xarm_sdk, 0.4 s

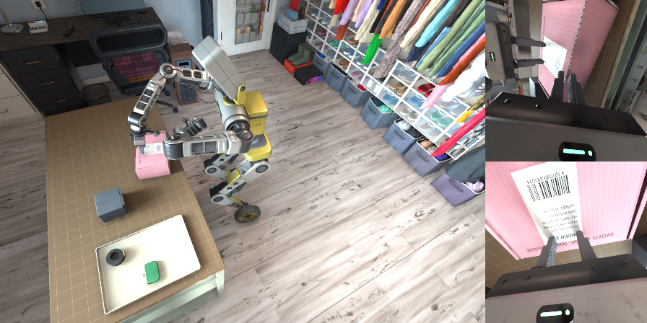R 531 3 96, 14 0 -99, 1 100 0, 39. L 387 3 98, 83 0 -56, -56 0 -83, 10. Base. Camera 284 917 1104, -20 -57 -80, -97 25 6
right.set_servo_cartesian([530.7, 2.6, 96.4, -180.0, 8.1, 179.7])
right.set_gripper_position(304)
left.set_servo_cartesian([387.3, 2.9, 97.8, -123.8, 0.1, -90.3])
left.set_gripper_position(77)
base.move(0.0, 0.0, 0.0)

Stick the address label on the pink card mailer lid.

right.set_servo_cartesian([513.1, 2.4, 92.5, -180.0, 8.0, 179.8])
left.set_servo_cartesian([386.6, 7.6, 54.2, -126.2, -0.2, -90.2])
base.move(0.0, 0.1, 0.0)
